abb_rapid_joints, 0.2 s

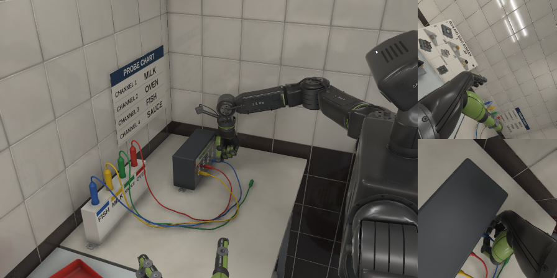R joints 87 55 -101 71 -89 78 -74, 530 -389 44, -1 57 -82, -1 -82 -57, 0, tips 18 36 107, 19 56 108, 7 45 63, -10 43 56, -22 41 51. L joints -9 33 68 137 96 -68 83, 324 366 378, 56 -82 13, -83 -55 11, 96, tips 15 12 123, 21 -106 124, 4 -106 125, -13 -107 122, -28 -104 102. Torso joints 435. Base. Camera 147 741 797, 31 -82 -48, -94 -35 1
T_ROB_R: MoveAbsJ [87.0,55.3,-100.7,70.6,-89.2,78.3,-74.2], vmax, fine, tool0;
T_ROB_R: g_MoveTo 0.1;
T_ROB_R: Set_thumb [17.7,35.8,106.7];
T_ROB_R: Set_index [18.9,56.3,108.3];
T_ROB_R: Set_middle [6.9,45.5,63.2];
T_ROB_R: Set_ring [-10.0,42.7,56.4];
T_ROB_R: Set_little [-21.7,41.5,51.4];
T_ROB_L: MoveAbsJ [-9.2,32.8,68.5,137.1,95.5,-68.2,83.4], vmax, fine, tool0;
T_ROB_L: g_MoveTo 96.0;
T_ROB_L: Set_thumb [15.0,12.0,123.1];
T_ROB_L: Set_index [21.1,-105.6,124.2];
T_ROB_L: Set_middle [4.0,-106.2,125.3];
T_ROB_L: Set_ring [-12.6,-106.9,121.5];
T_ROB_L: Set_little [-28.2,-104.4,102.2];
Set_torso [435.3];
Set_base [0.0,0.0,0.0];

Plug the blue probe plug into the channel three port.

T_ROB_R: MoveAbsJ [88.3,54.7,-103.2,69.8,-87.9,77.1,-74.5], vmax, fine, tool0;
T_ROB_R: g_MoveTo 0.0;
T_ROB_R: Set_thumb [19.9,56.8,92.7];
T_ROB_R: Set_index [23.1,35.3,92.2];
T_ROB_R: Set_middle [6.9,44.8,63.6];
T_ROB_R: Set_ring [-10.2,42.9,56.4];
T_ROB_R: Set_little [-21.1,41.5,51.9];
T_ROB_L: MoveAbsJ [-9.2,32.6,68.4,137.1,95.5,-68.2,83.2], vmax, fine, tool0;
Set_torso [436.3];
Set_base [0.2,0.0,0.0];
